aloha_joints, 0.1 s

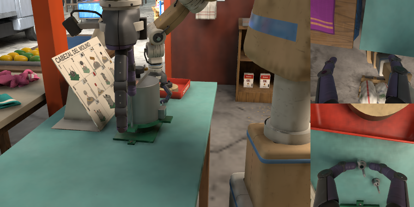R joints 68 45 -123 47 -41 17 -64, 375 -523 -2, 0 0 -100, -98 19 0, 28, tips 0 -22 130, 0 23 130. L joints 121 44 -115 101 -83 21 -126, 392 338 329, 0 0 -100, 0 -100 0, 126, tips 0 75 146, 0 -74 147. Torso joints 602. Base. Camera 327 846 522, 4 -93 -36, -100 -3 -3
[2.119, 0.760, -2.008, 1.766, -1.448, 0.367, -2.198, 1.00, 0.000, 0.075, 0.146, 0.000, -0.074, 0.147, 1.187, 0.783, -2.148, 0.827, -0.716, 0.300, -1.113, 0.22, 0.000, -0.022, 0.130, 0.000, 0.023, 0.130, 0.602, 0.000, 0.000, 0.000]

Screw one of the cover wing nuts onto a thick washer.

[2.119, 0.760, -2.008, 1.765, -1.449, 0.367, -2.198, 1.00, 0.000, 0.075, 0.146, 0.000, -0.074, 0.147, 1.184, 0.780, -2.149, 0.823, -0.715, 0.301, -1.113, 0.17, 0.000, -0.019, 0.130, 0.000, 0.018, 0.130, 0.602, 0.000, 0.000, 0.000]
